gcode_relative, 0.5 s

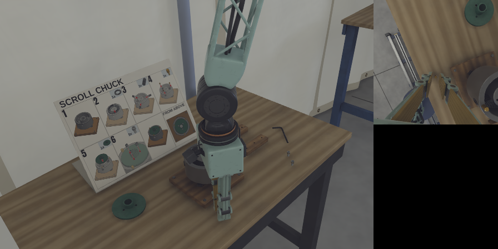R 478 -449 905, 0 1 -100, -50 -87 0, 24. Camera 922 -4 1597, -52 -65 -56, -75 66 -8

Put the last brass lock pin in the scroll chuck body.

G91 G1 X0.0 Y-0.3 Z-7.3 A-0.4 B-0.3 C0.0 S0.6
